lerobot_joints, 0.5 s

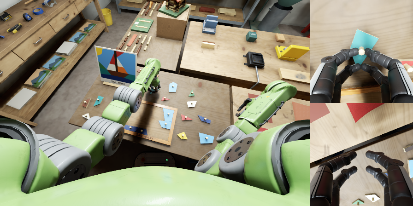R joints 49 -4 60 50 130 135 -64, 382 -539 111, 0 0 -100, -81 58 0, 17, tips 18 -17 146, 18 17 147, -18 17 146, -18 -17 146. L joints -19 38 26 17 29 -97 111, 616 14 27, 0 0 -100, -45 -89 0, 9, tips 18 13 146, 18 -13 146, -18 -8 144, -18 8 144. Torso joints 816. Base. Head 0 62. Camera 99 -2 784, 47 0 -88, 0 -100 0
{"right_j1.pos": 48.6, "right_j2.pos": -3.7, "right_j3.pos": 60.1, "right_j4.pos": 50.1, "right_j5.pos": 129.7, "right_j6.pos": 135.0, "right_j7.pos": -63.6, "right_grip.pos": 14, "right_thumb_x.pos": 18.4, "right_thumb_y.pos": -16.7, "right_thumb_z.pos": 146.5, "right_index_x.pos": 18.4, "right_index_y.pos": 16.7, "right_index_z.pos": 146.6, "right_middle_x.pos": -18.4, "right_middle_y.pos": 17.2, "right_middle_z.pos": 146.5, "right_ring_x.pos": -18.4, "right_ring_y.pos": -17.1, "right_ring_z.pos": 146.2, "left_j1.pos": -18.8, "left_j2.pos": 37.7, "left_j3.pos": 25.7, "left_j4.pos": 17.1, "left_j5.pos": 29.3, "left_j6.pos": -96.6, "left_j7.pos": 111.1, "left_grip.pos": 7, "left_thumb_x.pos": 18.4, "left_thumb_y.pos": 12.5, "left_thumb_z.pos": 146.1, "left_index_x.pos": 18.4, "left_index_y.pos": -12.5, "left_index_z.pos": 145.6, "left_middle_x.pos": -18.4, "left_middle_y.pos": -7.5, "left_middle_z.pos": 143.8, "left_ring_x.pos": -18.4, "left_ring_y.pos": 7.5, "left_ring_z.pos": 143.8, "t1.pos": 816.4, "forward.pos": 0.0, "left.pos": 0.0, "turn_left.pos": 0.0, "pan.pos": 0.3, "tilt.pos": 62.0}

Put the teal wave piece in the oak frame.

{"right_j1.pos": 48.7, "right_j2.pos": -3.8, "right_j3.pos": 60.2, "right_j4.pos": 50.2, "right_j5.pos": 129.7, "right_j6.pos": 135.1, "right_j7.pos": -63.7, "right_grip.pos": 14, "right_thumb_x.pos": 18.4, "right_thumb_y.pos": -16.3, "right_thumb_z.pos": 146.4, "right_index_x.pos": 18.4, "right_index_y.pos": 17.1, "right_index_z.pos": 146.1, "right_middle_x.pos": -18.4, "right_middle_y.pos": 17.3, "right_middle_z.pos": 146.4, "right_ring_x.pos": -18.4, "right_ring_y.pos": -16.4, "right_ring_z.pos": 146.2, "left_j1.pos": -19.3, "left_j2.pos": 29.0, "left_j3.pos": 39.5, "left_j4.pos": 18.5, "left_j5.pos": 33.3, "left_j6.pos": -105.5, "left_j7.pos": 114.2, "left_grip.pos": 0, "left_thumb_x.pos": 18.4, "left_thumb_y.pos": 9.5, "left_thumb_z.pos": 144.8, "left_index_x.pos": 18.4, "left_index_y.pos": -7.2, "left_index_z.pos": 143.8, "left_middle_x.pos": -18.4, "left_middle_y.pos": -6.7, "left_middle_z.pos": 143.5, "left_ring_x.pos": -18.4, "left_ring_y.pos": 6.7, "left_ring_z.pos": 143.5, "t1.pos": 816.3, "forward.pos": 0.1, "left.pos": 0.0, "turn_left.pos": 0.0, "pan.pos": 0.4, "tilt.pos": 61.8}
